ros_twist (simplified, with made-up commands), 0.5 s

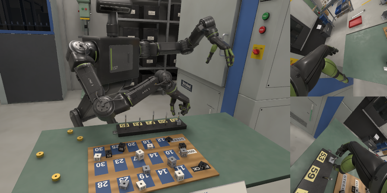R 430 107 90, 0 0 -100, 52 86 0, 34, tips 15 22 124, 24 71 125, 6 71 125, -10 40 66, -22 40 59. L 501 330 336, 0 0 -100, -100 0 0, 96, tips 15 12 123, 21 -106 124, 4 -106 125, -13 -107 122, -28 -104 102. Base. Camera 880 -625 480, -65 68 -34, 72 69 3

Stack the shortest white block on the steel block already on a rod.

right_twist: {linear: {x: 0.020, y: -0.186, z: 0.069}, angular: {x: -0.01, y: 0.00, z: -0.08}}
right_gripper: {position: 0.034}
right_thumb: {thumb_x: 0.000, thumb_y: 0.000, thumb_z: 0.000}
right_index: {index_x: 0.000, index_y: 0.000, index_z: 0.000}
right_middle: {middle_x: 0.000, middle_y: 0.000, middle_z: 0.000}
right_ring: {ring_x: 0.000, ring_y: 0.000, ring_z: 0.000}
right_little: {little_x: 0.000, little_y: 0.000, little_z: 0.000}
left_twist: {linear: {x: 0.000, y: -0.001, z: 0.000}, angular: {x: 0.00, y: 0.00, z: 0.00}}
left_gripper: {position: 0.096}
left_thumb: {thumb_x: 0.000, thumb_y: 0.000, thumb_z: 0.000}
left_index: {index_x: 0.000, index_y: 0.000, index_z: 0.000}
left_middle: {middle_x: 0.000, middle_y: 0.000, middle_z: 0.000}
left_ring: {ring_x: 0.000, ring_y: 0.000, ring_z: 0.000}
left_little: {little_x: 0.000, little_y: 0.000, little_z: 0.000}
cmd_vel: {linear: {x: 0.000, y: 0.000}, angular: {z: 0.000}}
